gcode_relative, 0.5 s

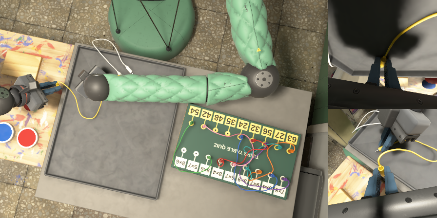R 589 -301 87, -37 52 -77, 82 57 0, 11. L 542 -212 20, -34 -41 -84, 77 -64 0, 10. Base. Camera 801 86 1137, -13 0 -99, -1 100 0

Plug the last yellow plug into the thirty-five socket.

T1 G91 G1 X0.4 Y0.7 Z43.3 A0.0 B0.0 C0.0 S0.3
T2 G91 G1 X0.2 Y-0.5 Z43.2 A0.6 B-0.3 C0.0 S0.2
